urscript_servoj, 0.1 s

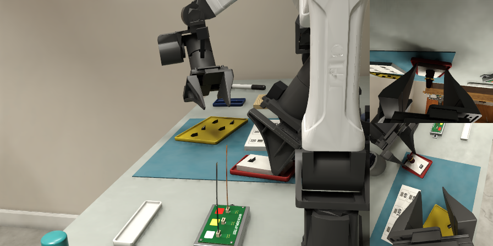R joints 27 22 98 64 50 83, 304 -18 104, -33 55 -77, 85 53 1, 50. L joints 82 -11 140 39 123 67, 150 78 19, 57 -10 -82, 19 98 1, 65. Camera 36 765 298, 39 -88 -27, -92 -38 -8
servoj([0.4649, 0.3820, 1.7038, 1.1224, 0.8739, 1.4478]) # right
rq_move(85) # right
servoj([1.4348, -0.1961, 2.4418, 0.6791, 2.1499, 1.1769]) # left
rq_move(34) # left

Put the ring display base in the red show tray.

servoj([1.4387, -0.2129, 2.4074, 0.7390, 2.1499, 1.1827]) # left
rq_move(24) # left
